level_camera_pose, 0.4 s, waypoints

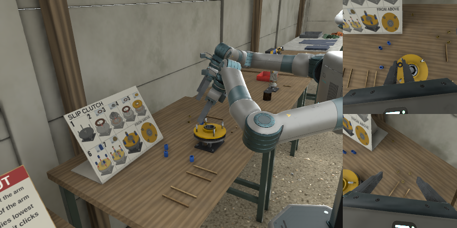R 127 457 1346, -48 88 6, 13 0 99, 122. L 108 475 1051, -42 89 18, 39 0 92, 18. Base. Camera 628, -2 39 92, 100 5 0
R532614587452588506513500599122 L527619513458589518539500592018 B500500500

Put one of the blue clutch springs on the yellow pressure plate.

L523619516458589518539500592000
